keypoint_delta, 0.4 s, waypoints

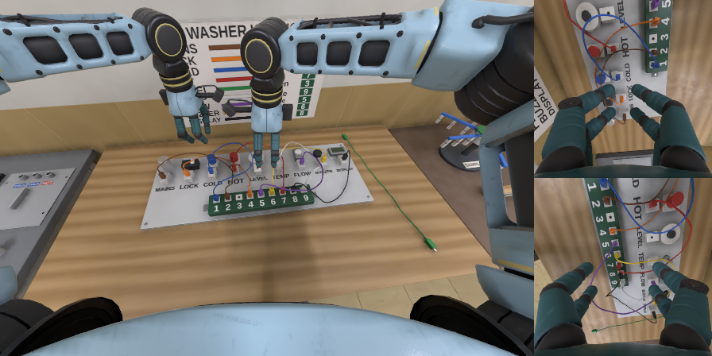R 0 330 331, 0 100 0, 1 0 100, 77, tips 19 -47 131, 19 47 131, -19 46 131, -19 -46 131. L -186 329 384, 0 100 0, -1 0 -100, 21, tips 19 18 132, 19 -18 131, -19 -18 131, -19 18 131. Base. Camera 560, 0 81 58, 100 0 0

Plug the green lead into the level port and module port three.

R500500499500500497500500506t500500500i500500500m500499500r500501500 L499500499501499495501499504t500500500i500500500m500500500r500500500 B541459376
